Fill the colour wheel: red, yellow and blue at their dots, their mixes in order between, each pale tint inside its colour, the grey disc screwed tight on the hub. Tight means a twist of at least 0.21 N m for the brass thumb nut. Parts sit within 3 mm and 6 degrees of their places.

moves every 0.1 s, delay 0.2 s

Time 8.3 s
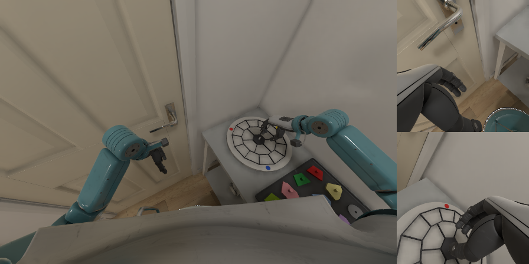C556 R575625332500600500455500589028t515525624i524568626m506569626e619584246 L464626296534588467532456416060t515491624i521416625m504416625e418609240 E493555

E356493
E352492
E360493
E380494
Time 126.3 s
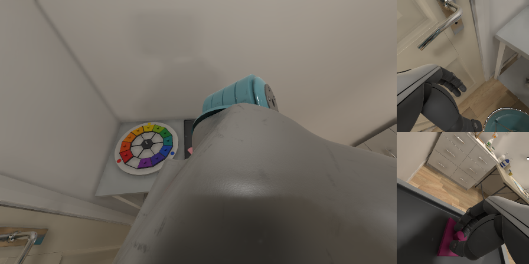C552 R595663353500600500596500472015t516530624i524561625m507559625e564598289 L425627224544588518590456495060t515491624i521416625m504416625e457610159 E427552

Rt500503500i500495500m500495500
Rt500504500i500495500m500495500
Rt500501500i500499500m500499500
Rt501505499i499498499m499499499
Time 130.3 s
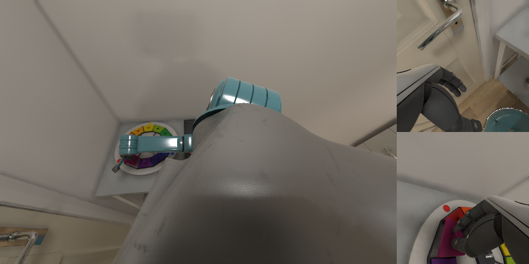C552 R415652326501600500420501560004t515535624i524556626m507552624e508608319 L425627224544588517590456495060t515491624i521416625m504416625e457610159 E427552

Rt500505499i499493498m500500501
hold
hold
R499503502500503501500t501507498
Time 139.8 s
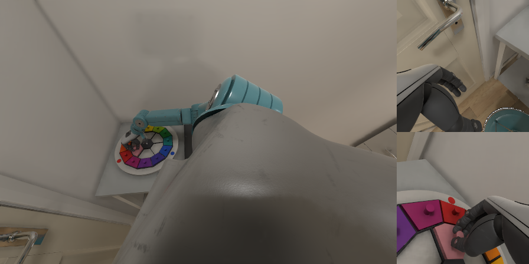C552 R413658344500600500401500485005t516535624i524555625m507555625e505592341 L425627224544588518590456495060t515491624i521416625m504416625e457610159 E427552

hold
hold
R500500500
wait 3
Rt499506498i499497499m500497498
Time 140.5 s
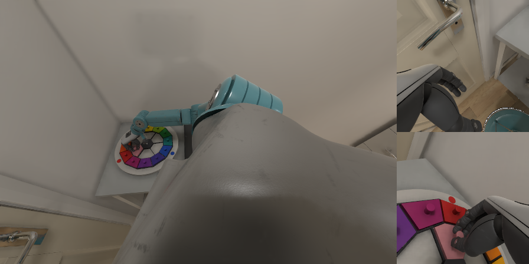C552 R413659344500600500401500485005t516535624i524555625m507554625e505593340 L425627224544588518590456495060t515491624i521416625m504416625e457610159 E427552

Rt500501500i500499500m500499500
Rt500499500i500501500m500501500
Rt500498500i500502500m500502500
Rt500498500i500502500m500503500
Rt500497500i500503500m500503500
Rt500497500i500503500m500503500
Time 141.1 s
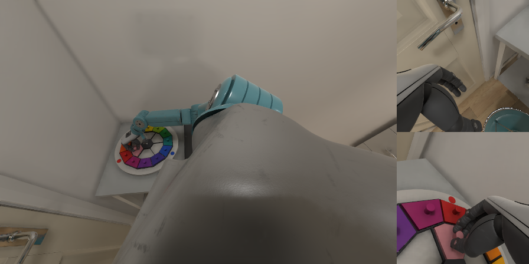C552 R413659344500600500401500485008t516533624i525557625m507556625e505593340 L425627224544588518590456495060t515491624i521416625m504416625e457610159 E427552

hold
Rt500498500m500501500
hold
R500496500t500494500i500505500m500507500
R502485500t500493500i500508500m500509500
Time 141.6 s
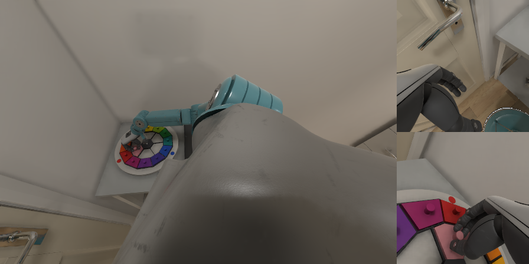C552 R413659344500600500401500485014t516530624i525560625m507559625e505593340 L425627224544588518590456495060t515491624i521416625m504416625e457610159 E427552

R510476499500502500500t500495500
R526475498500507500500t500499500
R541480495500514500500i499502500
R549488494500524500500
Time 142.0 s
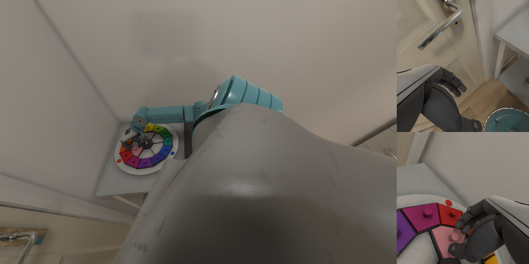C552 R416652344500600500401500487028t515524624i525567625m507568625e508591343 L425627224544588518590456495060t515491624i521416625m504416625e457610159 E427552

R550495493500531500500e553504489
R549499494500534500500e549512478
R548500495500535500500e544515470
R548501495500535500500e540516464
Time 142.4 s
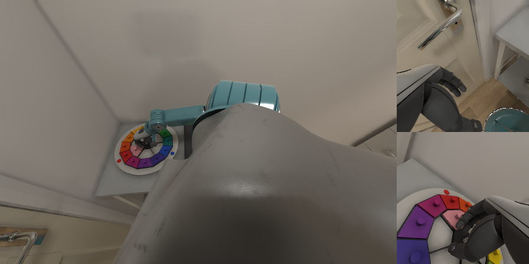C552 R436647341500600500403500523028t516525624i524568625m507568625e529589343 L425627224544588518590456495060t515491624i521416625m504416625e457610159 E427552

R549501495500535499500
R549501496500535499500
R549501496500535499500
R549502495500535499500
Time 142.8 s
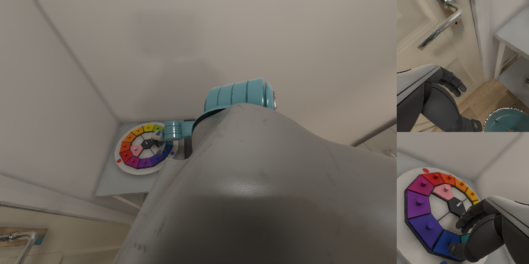C552 R456647339499600500426500567028t516525624i524568625m507568625e546595329 L425627224544588518590456495060t515491624i521416625m504416625e457610159 E427552

R549502494500535499500
R549502494500535499500e518505454
R549502494500535499500e514502456
R549502495500535499500e511500456
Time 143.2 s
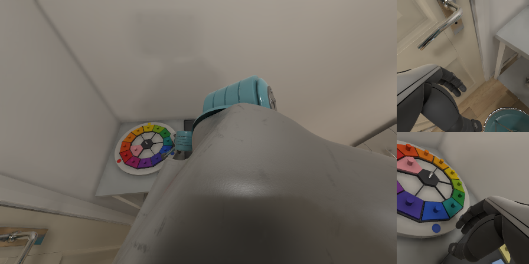C552 R479647337499600500474500596028t516525624i524568625m507568625e559599305 L425627224544588518590456495060t515491624i521416625m504416625e457610159 E427552

R549502494500535499500e510497463
R549502494500535498500e511494475
R549502493499534499500e511490487
R549502494499534499500e514488495
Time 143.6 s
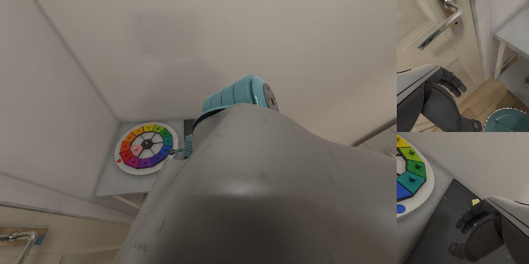C552 R497647335499600500517500598028t516525624i524568625m507568625e564598293 L425627224544588518590456495060t515491624i521416625m504416625e457610159 E427552

R548501494499535499500e511490489
R548501494500535499500e506494477
R548502493500535499500e502496469
R549502494499534499500e499497469
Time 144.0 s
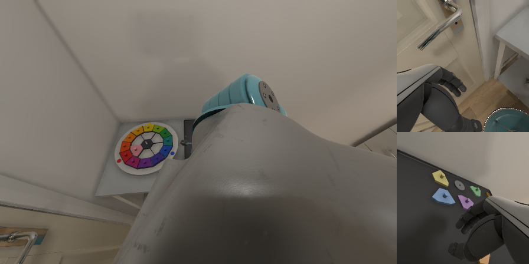C552 R519647332499600500567500574028t516525624i524568625m507568625e570593284 L425627224544588518590456495060t515491624i521416625m504416625e457610159 E427552

R549502495499533499500e499495472
R551505494500529499500e507488482
R546510494500522499500e513484491
R532517496500513500500e512486500
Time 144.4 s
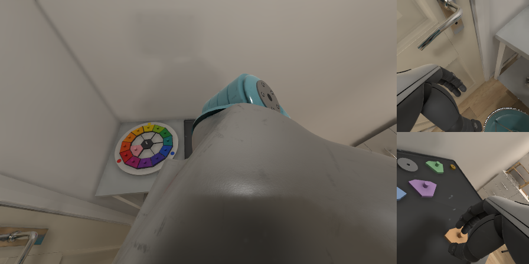C552 R538648330499600500592501539028t516525624i524568625m507568625e570591275 L425627224544588518590456495060t515491624i521416625m504416625e457610159 E427552

R517518498500506500500e508491505
R507511499
hold
hold
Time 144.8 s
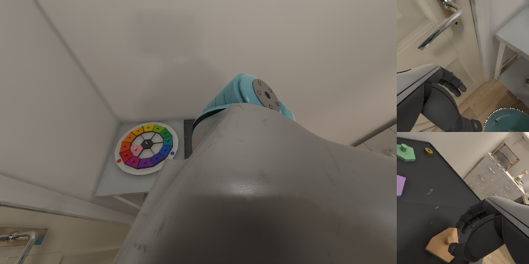C552 R550654329499600500597500523028t516525624i524568625m507568625e574586273 L425627224544588518590456495060t515491624i521416625m504416625e457610159 E427552

hold
R500509501
R500518501t500502500i500498500m500497500
R500520500t500505500i500496500m500495500
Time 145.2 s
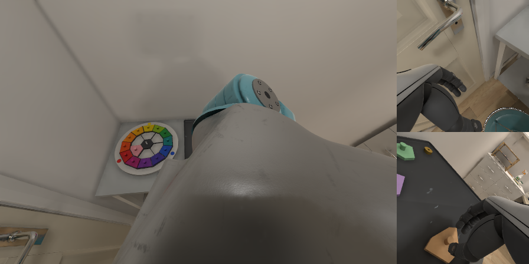C552 R550655328500600500597500523028t516525624i524568625m507568625e575585274 L425627224544588518590456495060t515491624i521416625m504416625e457610159 E427552

R499516500i500496500m500495500
R499510500t499504500i500496500m500495500
Rt499504500i500496500m500495500
Ri500496500m500495500
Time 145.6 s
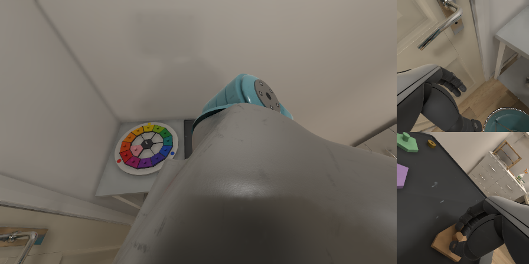C552 R550662329500600500597500523020t516529624i524565625m507563625e572588274 L425627224544588518590456495060t515491624i521416625m504416625e457610159 E427552

Rt500504500i500495500m500495500
Rt500504500i500495500m500495500
Rt500504500i500495500m500495500
Rt500499500i500495500m499500500
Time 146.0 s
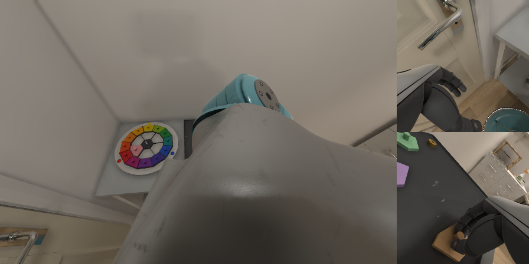C552 R550663329500600500597500523011t515533624i524559625m507558625e572588274 L425627224544588518590456495060t515491624i521416625m504416625e457610159 E427552

Ri500495500
Rt500502499i500499499m500498499
Rt501508498i500499499m500496498
Rt501510498m500495498
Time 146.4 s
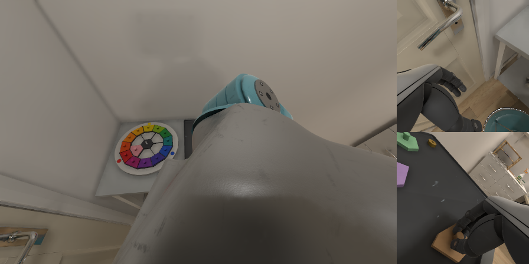C552 R550663329500600500597500523009t515532625i524555626m506557626e572588274 L425627224544588518590456495060t515491624i521416625m504416625e457610159 E427552

R500498500i499498499
R500489500i499497499m500495498e505495502
R499479500500499500500
R492468503500496500500t500508498
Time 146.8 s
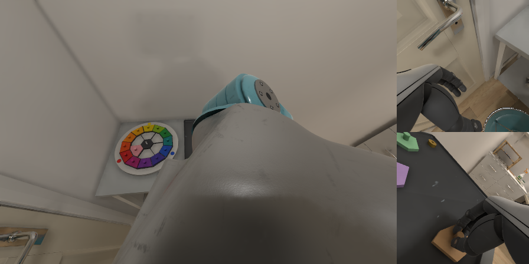C552 R550662329500600500597500523006t516535624i524555625m506556625e572588274 L425627224544588518590456495060t515491624i521416625m504416625e457610159 E427552

R482462507500491500500
R464468515500481499500i499496499m499494498e503502529
R448479521500472499500t500510497e497510545
R439490526500467500500m499493497e489515553
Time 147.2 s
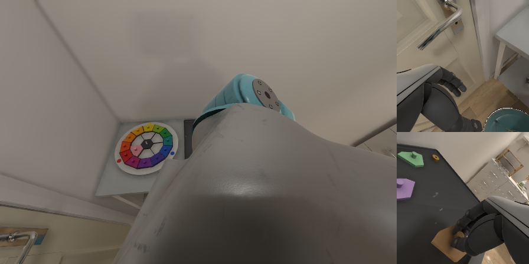C552 R544648331500600500595500532006t516535624i524555625m507556625e575585276 L425627224544588518590456495060t515491624i521416625m504416625e457610160 E427552

R437497527499466500500i499496498e483515554
R436500527499466500500e478513554
R436500526500465501500e476508551
R436500524500465501500e474505548
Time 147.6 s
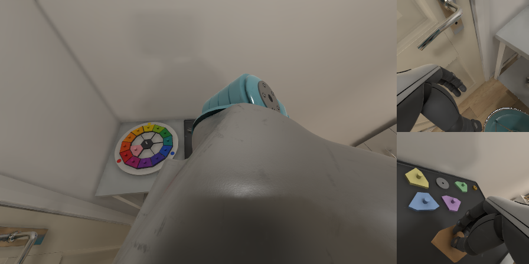C552 R519645341501600500569500572005t516535624i524555625m506555626e571591296 L425627224544588518590456495060t515491624i521416625m504416625e457610159 E427552

R435500522500465501500e472503545
R434500519500466501500e469501542
R433500516499467501500e466500538
R432499513499476501500e457507529
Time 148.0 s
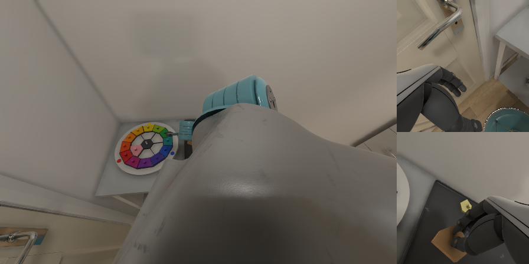C552 R492645351501600500525500597005t516535624i524555625m506555626e560594317 L425627224544588517590456495060t515491624i521416625m504416625e457610159 E427552

R432500511500486501500e446514518
R431500508e438518509
R431500505e434517502
R430500503e432513497
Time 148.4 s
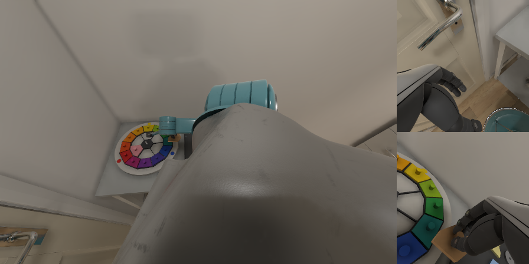C552 R463645357501600501495499600005t516535624i524555625m506555626e541597330 L425627224544588517590456495060t515491624i521416625m504416625e457610159 E427552

R430500501
R430501500
R432503500
R441510501
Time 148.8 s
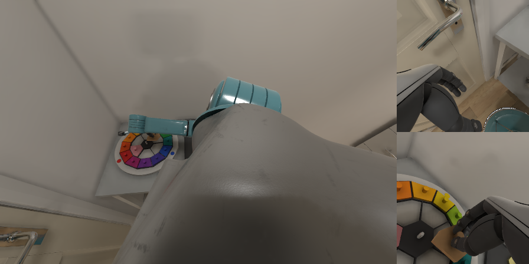C552 R434645359501600500495500600005t516535624i524555625m506555626e512602330 L425627224544588517590456495060t515491624i521416625m504416625e457610159 E427552

R453518501
R472523500
R488523499t499510497i499497499
R498516499
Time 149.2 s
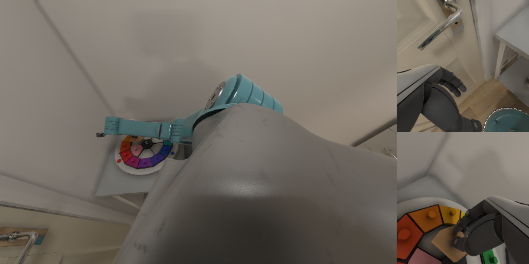C552 R412650360501600500495500600005t516535624i524555625m506555626e487599324 L425627224544588517590456495060t515491624i521416625m504416625e457610159 E427552

R500507499
hold
hold
hold
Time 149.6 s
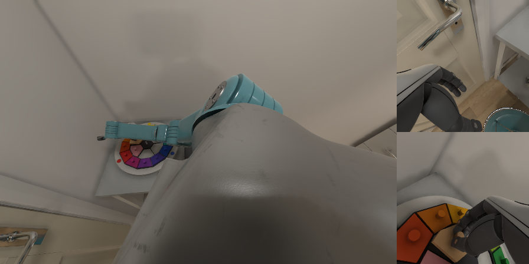C552 R410655360500600500495500600005t515535624i523555625m506555626e483598322 L425627224544588518590456495060t515491624i521416625m504416625e457610159 E427552

hold
R500502500500492500500
R500505500500485500500
R501505501500488500500
R500504500
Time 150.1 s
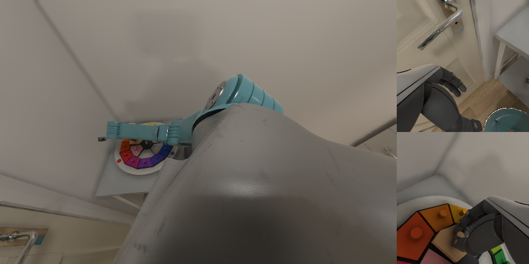C552 R410656360500600500488500599005t515535624i523555625m506555626e485599322 L425627224544588518590456495060t515491624i521416625m504416625e457610159 E427552

R500504500
R500505500
R500506500
R500505500
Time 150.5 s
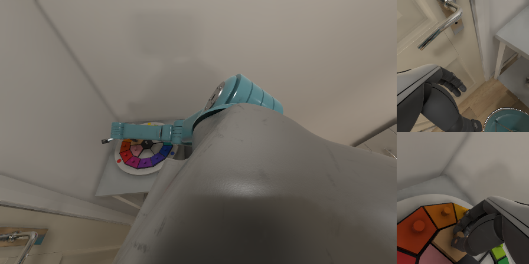C552 R410658360500600500481500598005t515535624i523555625m506555626e487600324 L425627224544588518590456495060t515491624i521416625m504416625e457610159 E427552

R500503500
hold
hold
R500500500
Rt498510496i500497499m500493496
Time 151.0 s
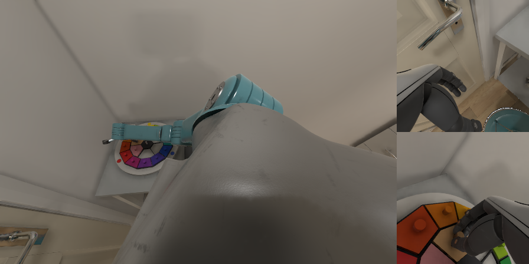C552 R410659360500600500481500598005t515535624i523555625m506555626e487600323 L425627224544588518590456495060t515491624i521416625m504416625e457610159 E427552

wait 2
Rt499506498i499498499m499495498
Rt500501500i499500500m500499500
Rt500499500i500501500m500501500
Rt500498500i500502500m500502500
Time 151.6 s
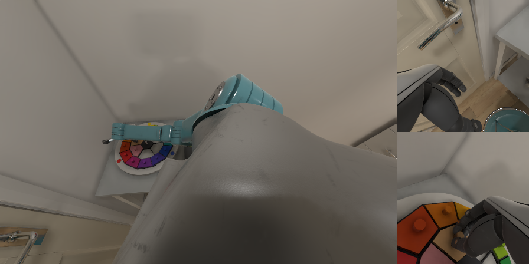C552 R410659360500600500481500598005t515535624i524555625m506555625e487600323 L425627224544588518590456495060t515491624i521416625m504416625e457610159 E427552

Rt500498500i500502500m500502500
Rt500498500i500503500m500503500
Rt500498500
hold
R500496500t500496500i500505500m500505500
R502486501t500493500i500509500m500509500
R509477503499501500500t500495500
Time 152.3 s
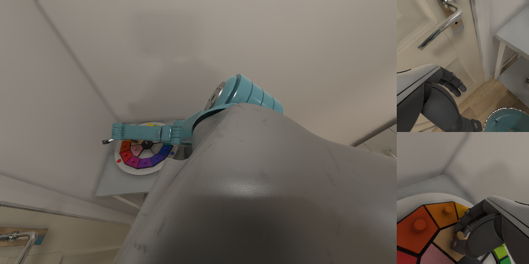C552 R410659360500600500481500598013t515531624i524559625m507559625e487600323 L425627224544588518590456495060t515491624i521416625m504416625e457610159 E427552

R525474508499503500500
R542479514500506500500
R555488518500510500500
R562496520500513500500
